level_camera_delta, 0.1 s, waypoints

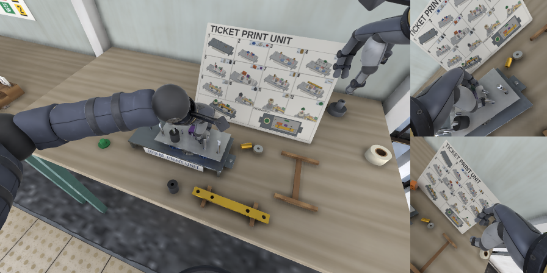R 286 240 347, 0 100 0, 9 0 100, 36, tips 15 21 125, 23 72 125, 6 73 125, -10 40 66, -21 39 59. L -6 449 376, 0 100 0, -46 -1 -89, 13, tips 15 -27 124, 15 -67 125, 7 -44 66, -10 -40 59, -21 -40 53. Base. Head 0 50. Camera 1375, -1 77 64, 100 1 0

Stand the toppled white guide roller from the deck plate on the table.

R500500500500500500501t500499500m500500500r500500500l499500499 L499491500500500500487t500494499i501505499m500499499r500499499l500501501 B500500500 E502498
